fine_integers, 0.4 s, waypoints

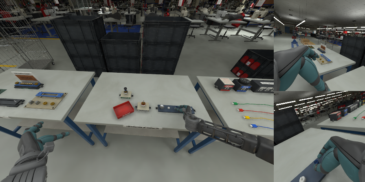R 549 -493 48, 75 14 -64, 19 -98 1, 11, tips 16 28 125, 16 66 126, 7 44 69, -10 41 61. L 509 258 291, 71 -19 -68, -51 -81 -30, 96, tips 15 12 123, 21 -106 124, 4 -106 125, -13 -107 122. Base. Head -19 45. Camera 237 -26 689, 67 -23 -71, -32 -95 0
54930,-49350,4819,-27712,-2716,-12948,1121,1586,2850,12458,1589,6555,12554,682,4387,6905,-969,4097,6098,50878,25822,29067,-26557,9504,-12298,9600,1505,1196,12309,2111,-10564,12424,398,-10618,12530,-1256,-10691,12154,0,0,0,-3300,7852

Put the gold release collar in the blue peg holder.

53309,-49611,6291,-27713,-2732,-12945,1362,1491,2657,12453,1487,6665,12549,586,4295,7365,-967,4038,6585,50869,25806,29058,-26559,9501,-12297,9600,1503,1195,12310,2112,-10562,12425,398,-10616,12531,-1257,-10692,12153,10,-10,0,-3284,7863
